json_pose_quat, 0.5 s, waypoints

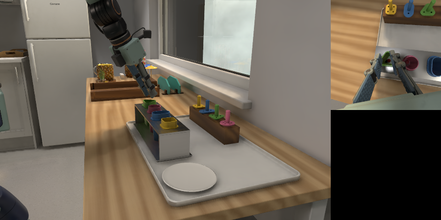R 520 32 138, 49 2 -87, 5 -100 1, 24. Camera 64 -686 323, 57 77 -29, 81 -59 -1
{"arm": {"position": [0.520, 0.032, 0.138], "rotation": [0.003, -0.967, -0.025, -0.252], "gripper": 0.024}}

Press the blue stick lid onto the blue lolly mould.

{"arm": {"position": [0.596, -0.021, 0.152], "rotation": [-0.016, -0.965, 0.057, -0.255], "gripper": 0.032}}
